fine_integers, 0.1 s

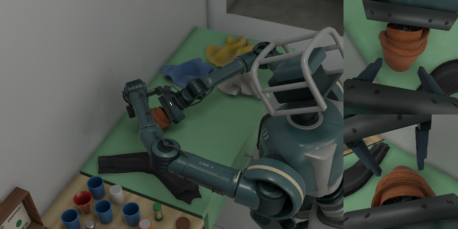R 584 -35 825, 61 61 -51, 77 -60 21, 4. L 599 -10 846, 11 -23 -97, -70 68 -24, 86. Base. Camera -221 1115 2174, 38 -62 -68, -89 -46 -8
58442,-3495,82496,-21972,-12345,-13933,414,59878,-989,84650,-11952,28627,-3946,8583,0,0,0

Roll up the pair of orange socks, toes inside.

58440,-3491,82523,-21964,-12371,-13946,15,59999,-1573,82175,-11964,28624,-3965,8583,1,2,0
